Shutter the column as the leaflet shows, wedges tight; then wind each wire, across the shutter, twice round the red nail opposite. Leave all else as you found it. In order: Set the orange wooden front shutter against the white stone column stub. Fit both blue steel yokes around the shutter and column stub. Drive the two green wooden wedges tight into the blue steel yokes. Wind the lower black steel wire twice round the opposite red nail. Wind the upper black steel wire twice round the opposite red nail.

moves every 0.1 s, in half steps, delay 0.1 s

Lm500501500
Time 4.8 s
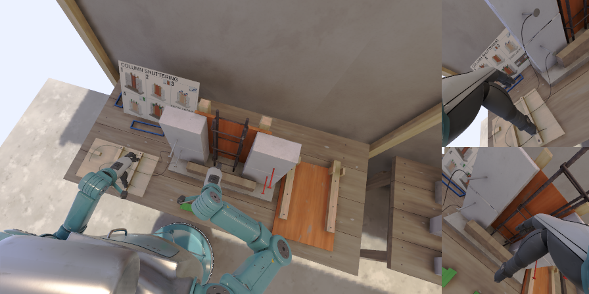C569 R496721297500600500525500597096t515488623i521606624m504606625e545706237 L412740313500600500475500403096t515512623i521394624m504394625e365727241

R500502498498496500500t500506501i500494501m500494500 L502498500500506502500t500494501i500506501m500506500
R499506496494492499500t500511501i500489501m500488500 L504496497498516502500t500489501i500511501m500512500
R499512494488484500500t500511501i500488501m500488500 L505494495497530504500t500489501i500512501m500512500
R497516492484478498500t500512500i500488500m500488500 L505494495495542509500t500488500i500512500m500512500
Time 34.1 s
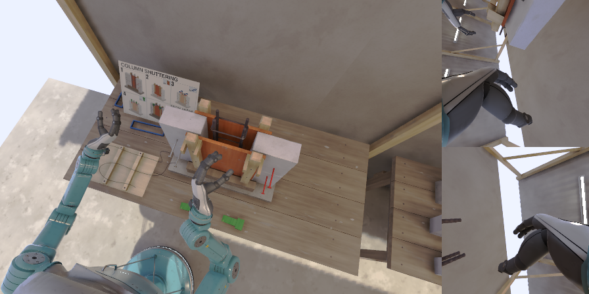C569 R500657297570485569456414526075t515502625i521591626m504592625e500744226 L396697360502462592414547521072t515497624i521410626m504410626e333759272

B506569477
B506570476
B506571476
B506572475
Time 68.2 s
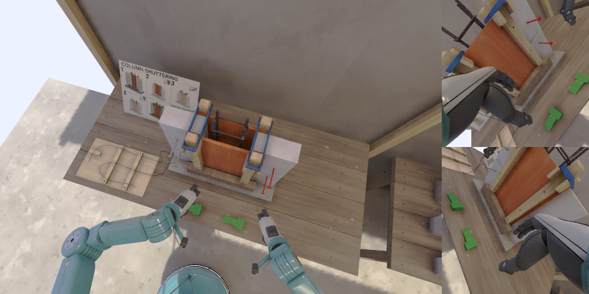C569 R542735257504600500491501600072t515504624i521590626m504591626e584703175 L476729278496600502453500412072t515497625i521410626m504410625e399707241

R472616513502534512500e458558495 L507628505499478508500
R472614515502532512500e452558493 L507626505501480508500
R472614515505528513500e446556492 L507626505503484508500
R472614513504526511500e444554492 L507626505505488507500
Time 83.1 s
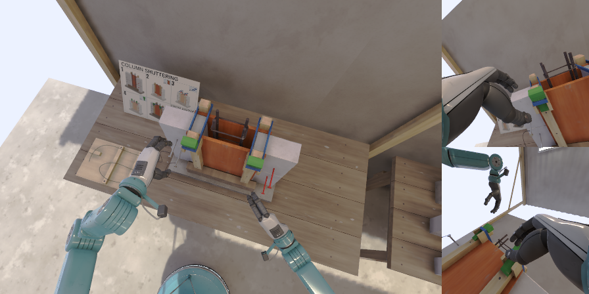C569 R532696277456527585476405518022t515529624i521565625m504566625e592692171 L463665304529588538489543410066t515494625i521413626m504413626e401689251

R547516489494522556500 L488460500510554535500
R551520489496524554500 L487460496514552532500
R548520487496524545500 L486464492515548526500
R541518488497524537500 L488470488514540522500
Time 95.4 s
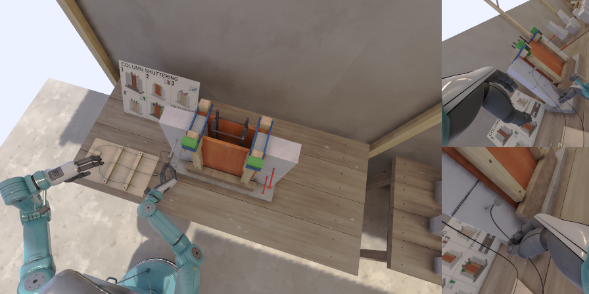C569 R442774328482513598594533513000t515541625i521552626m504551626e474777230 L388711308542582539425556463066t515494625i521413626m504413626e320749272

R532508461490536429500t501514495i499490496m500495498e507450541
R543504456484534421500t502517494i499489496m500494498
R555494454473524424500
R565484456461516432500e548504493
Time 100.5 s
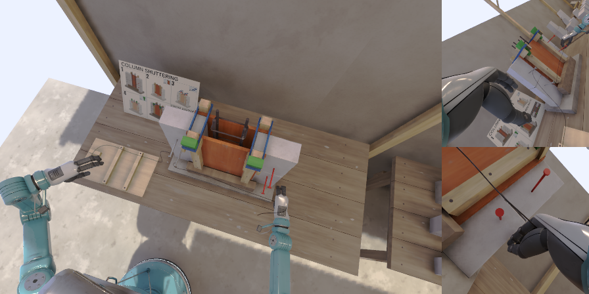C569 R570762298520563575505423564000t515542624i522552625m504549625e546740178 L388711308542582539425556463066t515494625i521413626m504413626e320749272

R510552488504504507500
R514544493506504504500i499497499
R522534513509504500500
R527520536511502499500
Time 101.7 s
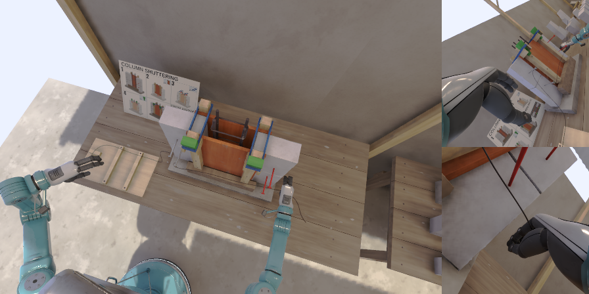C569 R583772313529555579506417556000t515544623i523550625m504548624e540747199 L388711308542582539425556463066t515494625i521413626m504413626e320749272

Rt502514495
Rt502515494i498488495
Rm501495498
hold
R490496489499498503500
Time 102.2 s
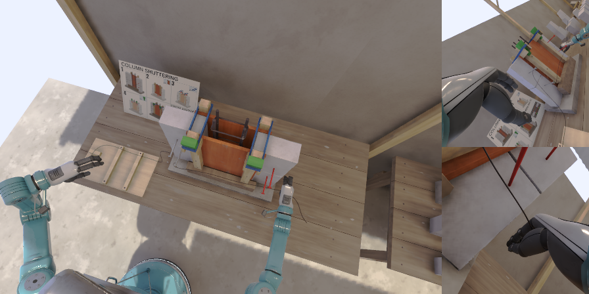C569 R583772313529555579506417555000t514544624i523549625m504548625e540747199 L388711308542582539425556463066t515494625i521413626m504413626e320749272

R479488468491496505500
R469478453485492505500
R462468452483490506500
R457464459482488509500
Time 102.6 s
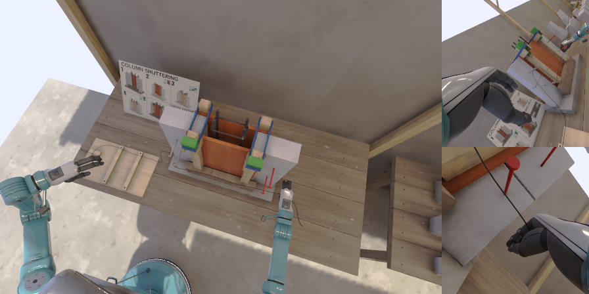C569 R578768304525563574507423563000t514544624i523549625m505548625e544745187 L388711308542582539425556463066t515494625i521413626m504413626e320749272

R453460466483486511500e512472449
R456452475487488509500e508480462
R460446487489492505500
R476452497
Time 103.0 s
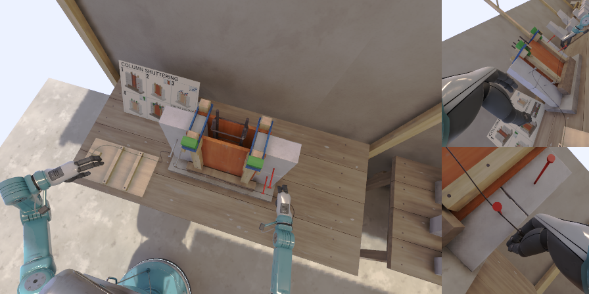C569 R570759299516571568507430571000t514544624i523549625m505548625e546740179 L388711308542582539425556463066t515494625i521413626m504413626e320749272

R490476498
hold
R498498501
hold
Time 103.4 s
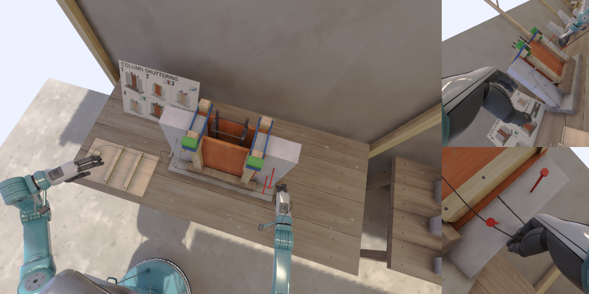C569 R569756299516572568507431572000t514544624i523549625m505548625e546740178 L388711308542582539425556463066t515494625i521413626m504413626e320749272

hold
hold
hold
R520516508474508506500
R539528516452518511500
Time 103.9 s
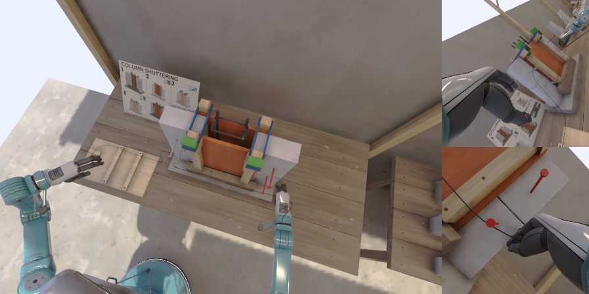C569 R569757299516573566508432573000t514544624i523549625m505548625e546740181 L388711308542582539425556463066t515494625i521413626m504413626e320749272

R545518531454518510500
R539498536469514505500
R520468517490510489500
R501446488506506472500
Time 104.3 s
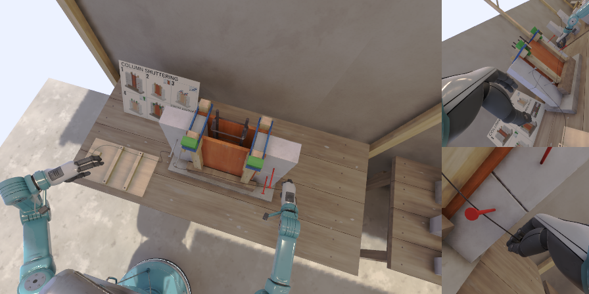C569 R577759304517589542520455587000t514544624i523549625m505548625e543738195 L388711308541582539425555463066t515494625i521413626m504413626e320749272

R487444475514504448500
R477456478514500430500
R470460486507496420500
R471462492498496422500
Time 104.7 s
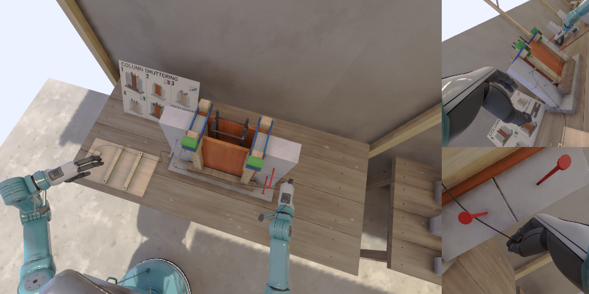C569 R576748300551571548500444583000t514544624i523549625m505548625e545739185 L388711308542582539425556463066t515494625i521413626m504413626e320749272

R481472498499500449500
R493490499499500480500
hold
hold
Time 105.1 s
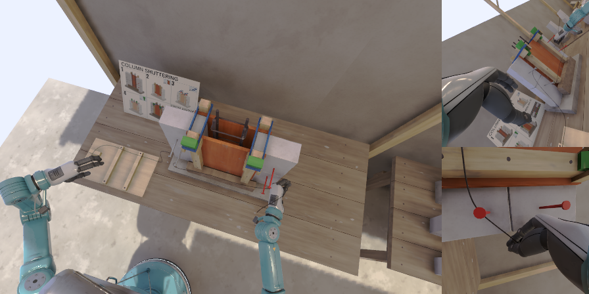C569 R573743299570554548483447583000t514544624i523549625m505548625e545740184 L388711308542582539425556463066t515494625i521413626m504413626e320749272

hold
hold
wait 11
R487488500497498468500
R472476498492498437500
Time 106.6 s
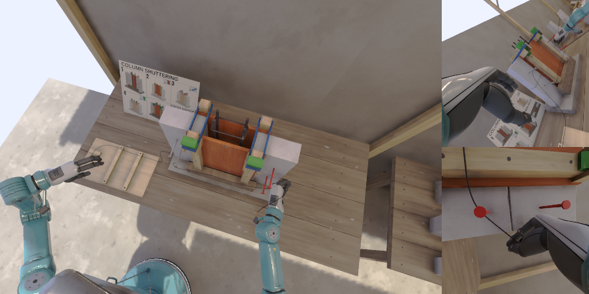C569 R572742299574548548478450584000t514544624i523549625m505548625e545740184 L388711308542582539425556463066t515494625i521413626m504413626e320749272

R462474499492496423500
R457478499491496421500
R453482497490492422500
R450486494488488423500
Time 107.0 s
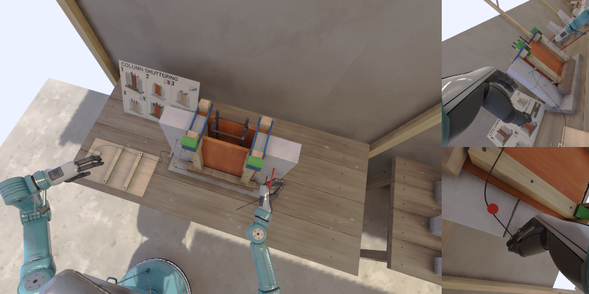C569 R564735299587504549453476585000t514544624i523549625m505548625e545743183 L388711308542582539425555463066t515494625i521413626m504413626e320749272

R446492491483482428500e506482477
R441498490476478431500
R437506492466480437500
R436518494460484439500
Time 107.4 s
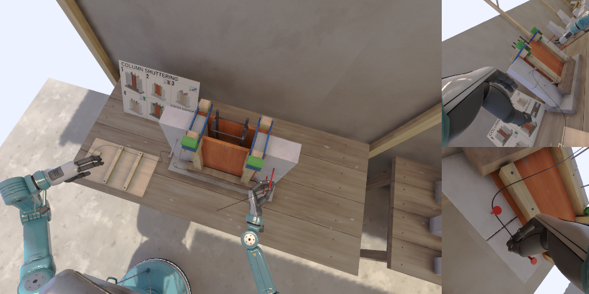C569 R551734298572473563439518577000t514544624i523549625m505548625e546738178 L388711308542582539425556463066t515494625i521413626m504413626e320749272

R437528496464492438500
R445536497472498440500
R466526499483500462500
R487510500
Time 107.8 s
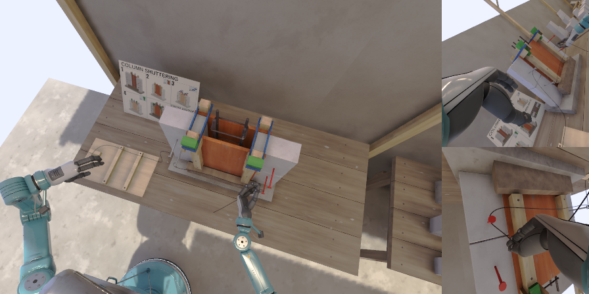C569 R540739297557461573451555568000t514544624i523549625m505548625e546736179 L388711308542582539425555463066t515494625i521413626m504413626e320749272

R496502500
hold
hold
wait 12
R482520491495500464500
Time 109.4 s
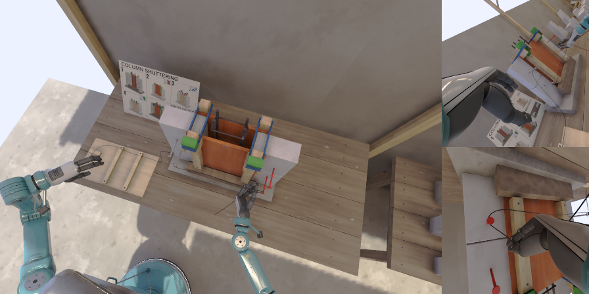C569 R540739297556461573452556567000t514544624i523549625m505548625e546736179 L388711308542582539425556463066t515494625i521413626m504413626e320749272

R466540481489496429500
R464554482485494418500
R474556489484496416500
R486562494483498414500
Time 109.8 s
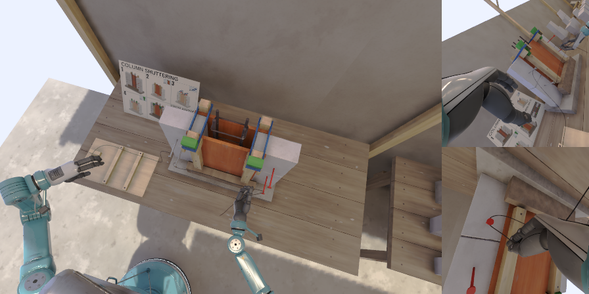C569 R533747295531446578482578560000t514544624i523549625m505548625e546738179 L388711308542582539425556463066t515494625i521413626m504413626e320749272

R498562496481500415500
R512562496481500415500e498506505
R520566494481500415500e499504503
R530556494483498414500e500502500
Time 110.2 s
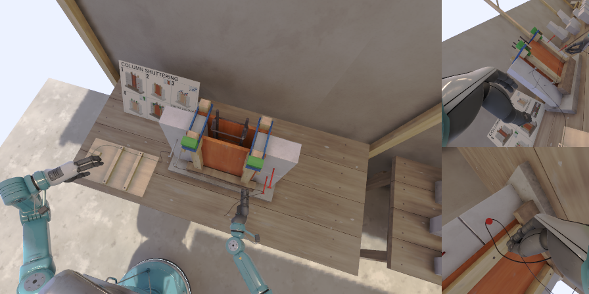C569 R532759294496449586533580550000t514544624i523549625m505548625e546740179 L388711308542582539425556463066t515494625i521413626m504413626e320749272

R537546493484498416500
R547538499488502414500
R552534505494504413500t501500500i498501500m499502500
R556526509494500413500t500499500i499502500m499503500
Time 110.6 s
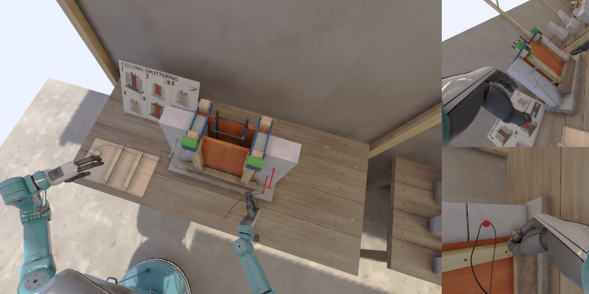C569 R539770294469469590576549543000t514544624i523549625m505548625e545741180 L388711308542582539425556463066t515494625i521413626m504413626e320749272

R562518511492498414500t500500499i499500500
R567508517484498416500t500502499i500498499m500501500
R565502521479500423500t500503499i499496499m500499500
R541496515484502452500
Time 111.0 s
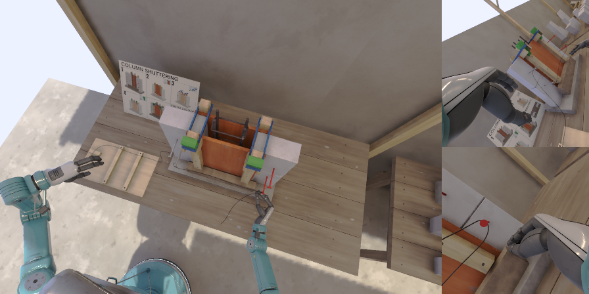C569 R552774297458501591591499542000t514543624i522552626m504550625e545741182 L388711308542582539425556463066t515494625i521413626m504413626e320749272

R516498505
Ri500497499
Rt501502499i500498499
hold
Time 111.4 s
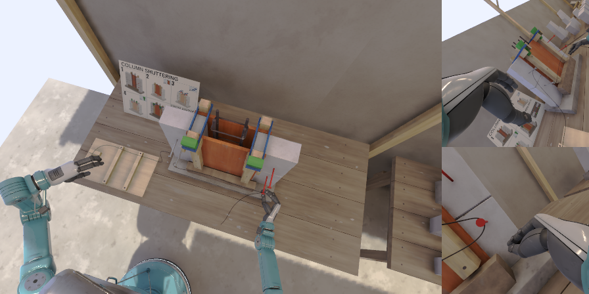C569 R556774298459511591590488542000t514543624i522551626m504549625e545741183 L388711308542582539425556463066t515494625i521413626m504413626e320749272

Rt500501500i500500499m500501500
Rt500502499m501500500
R498500501e500492504
hold
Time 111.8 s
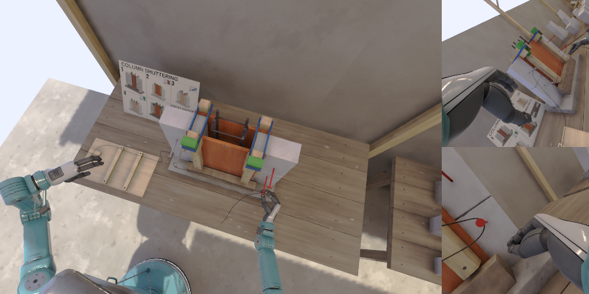C569 R555774298459511591590489542000t514541624i522549625m504550625e545740183 L388711308542582539425556463066t515494625i521413626m504413626e320749272

Rt501503499
Rt501504499
hold
hold
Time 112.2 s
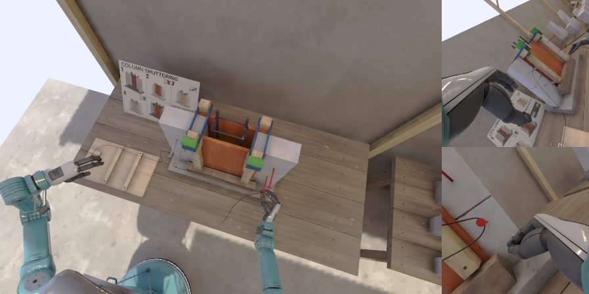C569 R555774298459511591590489542000t514541624i522549625m505550625e545740183 L388711308542582539425556463066t515494625i521413626m504413626e320749272

Rt500503499
hold
hold
Ri501502500
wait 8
R499498489499504507500t500502499i501503501
R498496479499508512500t500498499i501506501m499503500
R498494474499510516500t500491500i501512502m499510501
R499494476499512516500t499485500i501513500m500514500
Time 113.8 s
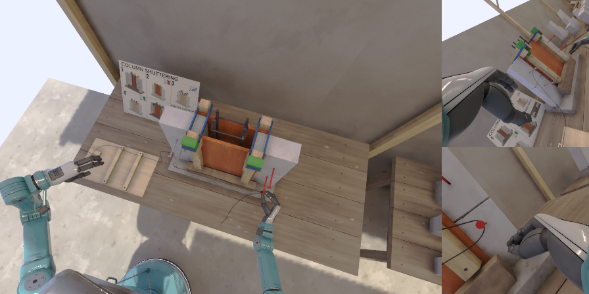C569 R555774295462509592592494538000t514541623i523551626m504551625e546738180 L388711308542582539425556463066t515494625i521413626m504413626e320749272

R498494479497510517500t500487501i501517501m500512500
R497492477498510519500i500513500
R495490473499510525500t501497500i499506499m500503500
R495486469498508535500t501500500
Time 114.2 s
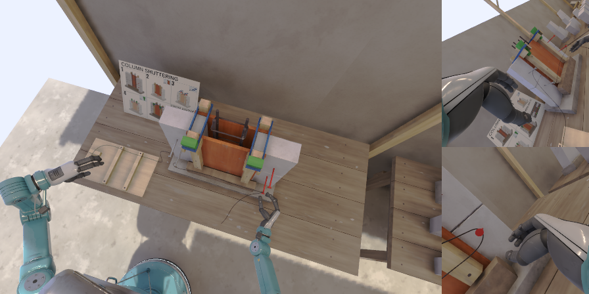C569 R555772290469505595595507531024t513527624i523568627m504564625e546736175 L388711308542582539425556463066t515494625i521413626m504413626e320749272

R492476466499502555500i499498499
R483468466502496575500
R475458468509490592500i499499500
R468454473513488601500
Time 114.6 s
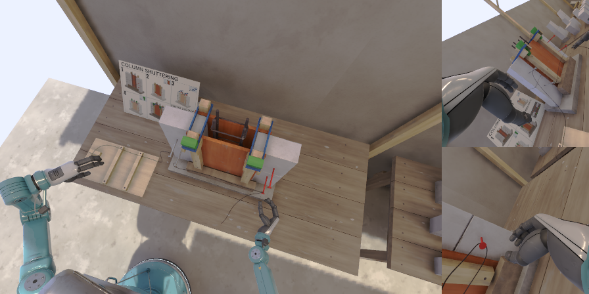C569 R552766283470491595582548530023t514527624i522566626m504565625e546730165 L388711308542582539425556463066t515494625i521413626m504413626e320749272

R467460483518492601500t501501501
R467468492520498597500
R473480500518498592500
R481490503514498585500
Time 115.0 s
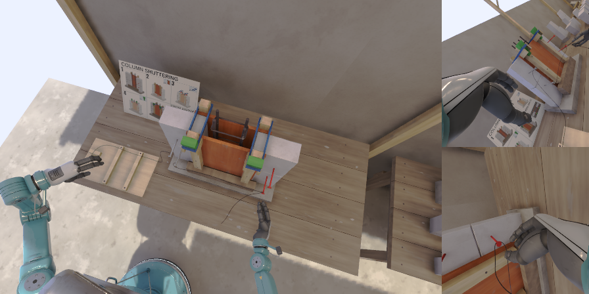C569 R546757280484460590530585543023t515528625i521566626m504565625e546728161 L388711308542582539425556463066t515494625i521413626m504413626e320749272

R482494509512496581500
R476492514511492580500
R474490515510488571500
R485494510506492542500
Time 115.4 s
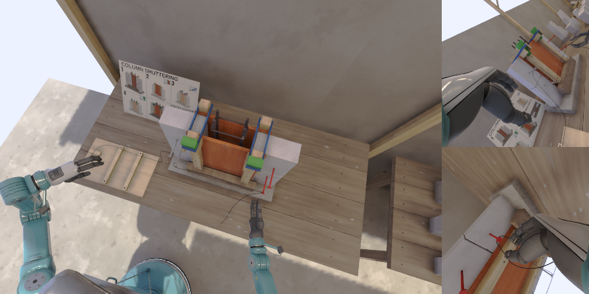C569 R542755282507450586478584550022t515528625i521566626m504565625e546729163 L388711308542582539425556463066t515494625i521413626m504413626e320749272

hold
hold
R498486523497498499500
R497474547496498497500t500504500i500496500m500497500
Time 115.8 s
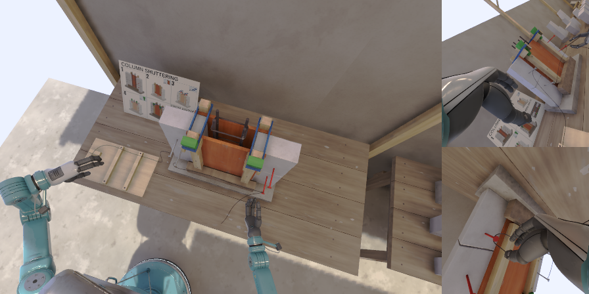C569 R542754283511450586467580551022t515528625i521566626m504565625e546730164 L388711308542582539425556463066t515494625i521413626m504413626e320749272

R496468554495500496500t500507500i500493500m500495500
R497472547495500496500m500495500e504498538
R498478535496496497500t500506500i500493500m500495500e503494528
R498484526497496499500t500506500i500493500m500495500e501500520
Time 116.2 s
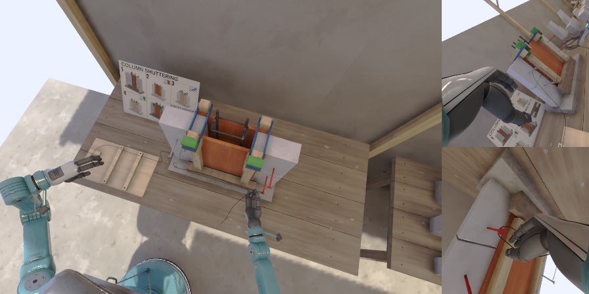C569 R541748294508452587468582548011t515534625i521559626m504560625e547731171 L388711308542582540425556463066t515494625i521413626m504413626e320749272

R497494517497496499500t500506500i500493500m500495500
R498498510497496499500t500506499i500494499m500494500
R499504503497496499500t500505499m500494500
R500506500i499496499m500499499
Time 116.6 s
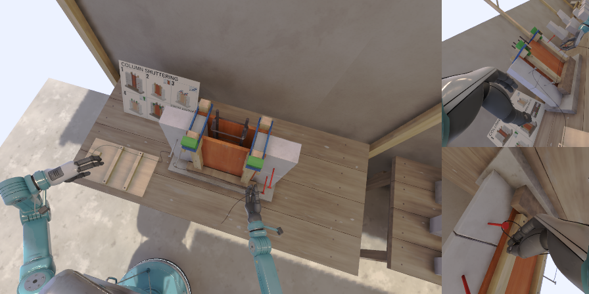C569 R540746297505454588468583545000t515540625i522552626m504554626e547732173 L388711308542582539425556463066t515494625i521413626m504413626e320749272

R496506497504500498500t501508498i499494498m500499499e498518496
R497506495508504498500t501514495i499490496m500498498e496526493
R498510492510508497500t502517494i499488495m500496498
R498508492510512497500t502516494m500497498
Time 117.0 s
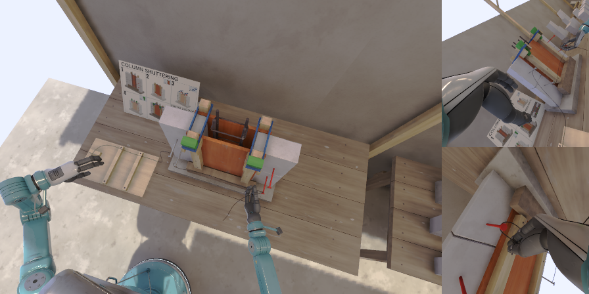C569 R540748296506451587469582549000t514543624i521551626m504552624e546736172 L388711308542582539425556463066t515494625i521413626m504413626e320749272

R496514488522516486500
R495526482538524469500
R495536485531514451500
R498538492508498433500
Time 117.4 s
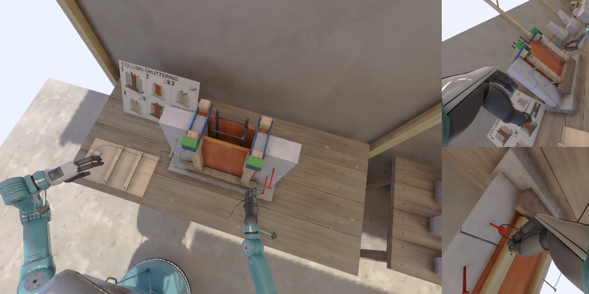C569 R539750293508434575489574567000t514544624i522550626m504551624e546740174 L388711308542582539425556463066t515494625i521413626m504413626e320749272

R500534496496492444500
R501524497494496471500
R500504500
hold
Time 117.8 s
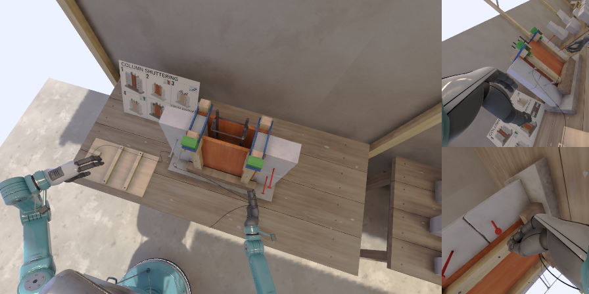C569 R538756292485436575510575566000t514544624i522550626m504551624e545741174 L388711308542582539425556463066t515494625i521413626m504413626e320749272

hold
hold
hold
hold
